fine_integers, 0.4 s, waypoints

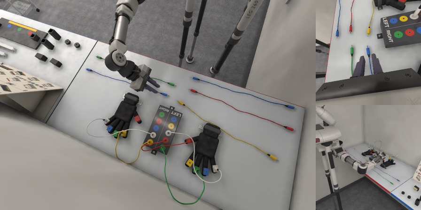R 665 -67 905, -13 66 -74, 98 19 -1, 21. Base. Camera 873 119 1534, -21 -21 -95, -50 86 -7
66485,-6669,90539,-15979,-19248,-6111,2064,0,0,0

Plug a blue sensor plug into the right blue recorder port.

65840,-3572,87743,-15545,-18380,-6830,2064,1,0,0
